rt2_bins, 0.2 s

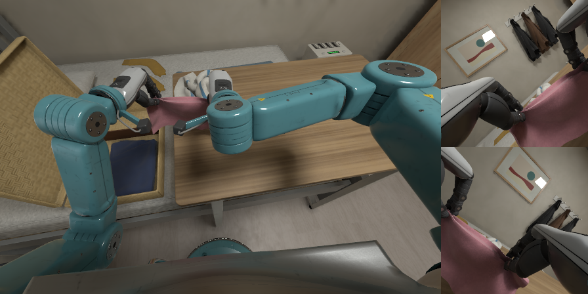R 530 -26 417, 51 5 -86, 86 -12 50, 0, tips 15 33 124, 21 49 125, 4 46 125. L 553 139 418, 48 -18 -86, -86 12 -50, 0, tips 17 -34 124, 22 -50 126, 4 -49 126. Base. Head -5 58. Camera 180 -10 726, 53 -4 -85, -9 -100 0

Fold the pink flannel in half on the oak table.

0 128 128 128 128 128 128 255 128 128 128 128 128 128 128 128 128 128 128 128 128 128 128 255 128 128 128 128 128 128 128 128 128 141 154 135 128 128
